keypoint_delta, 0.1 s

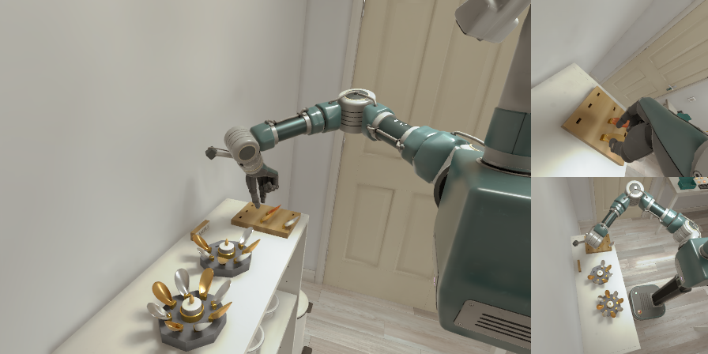R 8 404 846, 15 99 -5, 36 0 93, 11, tips 16 29 124, 15 66 125, 7 44 74, -10 41 66, -22 39 60. Camera 490, 2 36 93, 100 -6 0

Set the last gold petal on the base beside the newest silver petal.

R501508501499499496502499504t500500499i499499500m500500500r500500499l500500500
